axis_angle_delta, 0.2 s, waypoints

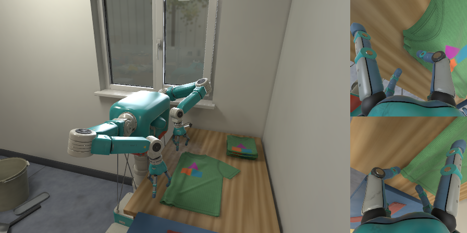R 308 -384 883, 17 1 -98, 98 7 17, 49, tips 0 -31 123, 93 0 111, 0 31 123, -90 0 114. L 278 19 884, 18 1 -98, 98 7 18, 48, tips 0 31 123, 94 0 111, 0 -31 123, -95 0 110. Base. Camera 624 -1112 1560, -31 87 -38, 94 34 3

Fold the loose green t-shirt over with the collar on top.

right position: 1.0 0.0 1.2; rotation: -0.04 1.00 0.01 2.7; gripper: 4.9; thumb: 0.0 -0.1 0.0; index: 0.2 0.0 -0.2; middle: 0.0 0.0 0.0; ring: -0.4 0.0 -0.3
left position: 1.0 0.0 1.2; rotation: 0.05 -1.00 0.04 1.3; gripper: 4.9; thumb: 0.0 0.0 0.0; index: 0.3 0.0 -0.3; middle: 0.0 0.0 0.0; ring: -0.1 0.0 -0.1
base: -0.1 0.0 0.0
